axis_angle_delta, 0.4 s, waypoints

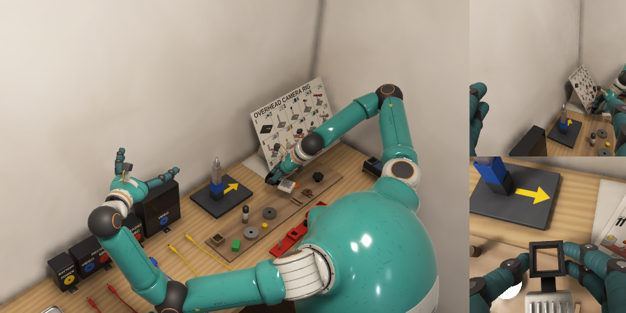R 461 -176 120, 52 15 -84, 29 -96 1, 30, tips 0 -25 145, 12 23 146, -12 23 147. L 465 343 473, 50 -87 -7, -87 -49 -12, 126, tips 0 75 145, 12 -74 147, -12 -74 147. Base. Camera -394 899 1297, 55 -56 -62, -70 -71 2

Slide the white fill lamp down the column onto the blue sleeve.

right position: 4.7 4.7 4.8; rotation: 0.00 0.01 1.00 24.7; gripper: 1.5; thumb: 0.0 2.1 -0.8; index: 0.0 -1.7 -0.6; middle: 0.0 -1.6 -0.6
left position: 0.1 0.0 -0.1; rotation: 0.04 0.98 0.19 0.1
